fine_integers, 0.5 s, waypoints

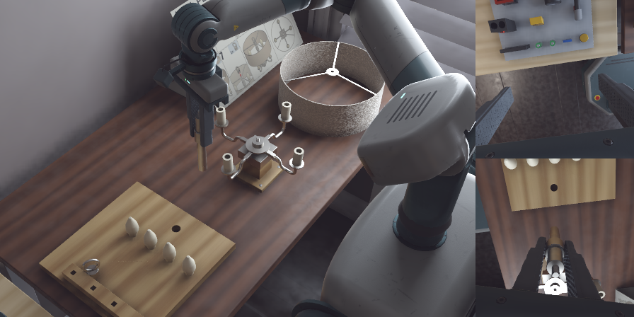R 561 -150 249, 1 0 -100, 96 -27 0, 27. L 388 489 358, 0 0 -100, 0 -100 0, 128. Base. Camera -60 542 1127, 42 -56 -71, -79 -61 0
56123,-14955,24927,24997,19021,114,2685,38755,48870,35814,31383,23,-21,12800,0,0,0

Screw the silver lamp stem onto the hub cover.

55178,-23841,28587,11065,29432,39,39,38758,48858,35825,31400,23,-17,12800,0,2,-1
